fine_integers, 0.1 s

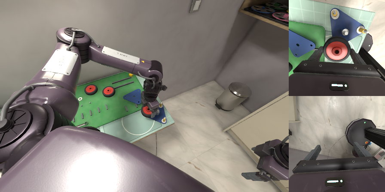R 365 -290 972, 0 0 -100, -97 25 0, 110. L 419 183 873, -5 3 -100, -53 -85 0, 89. Base. Head 30 54. Camera 118 37 1471, 51 29 -81, 50 -87 0
36471,-29036,97206,-19262,24807,84,11000,41857,18279,87328,-30096,8537,797,8873,0,0,0,5248,9428

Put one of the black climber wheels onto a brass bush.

36512,-29079,97171,-19264,24814,79,11000,42046,18176,86655,-29889,8477,1683,7875,-1,-3,0,5231,9418
